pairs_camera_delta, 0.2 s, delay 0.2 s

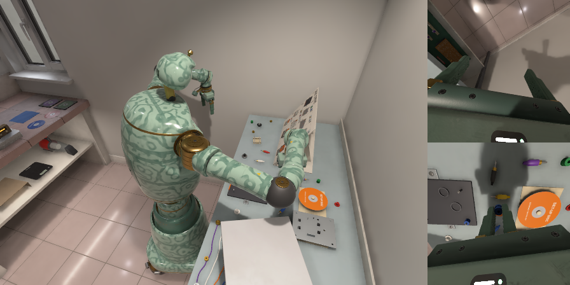R 331 148 1003, 6 78 63, 100 -2 -6, 15. L -37 -215 1416, 6 77 63, -46 -54 70, 110. Base. Camera 857, -5 -77 -63

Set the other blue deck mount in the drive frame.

R: position x=-73 y=-11 z=+37 rotation rx=+0.3 ry=+0.4 rz=+0.7 grip=-5 | L: position x=+0 y=+0 z=+0 | base forward=+0 left=+0 turn_left=+0.0
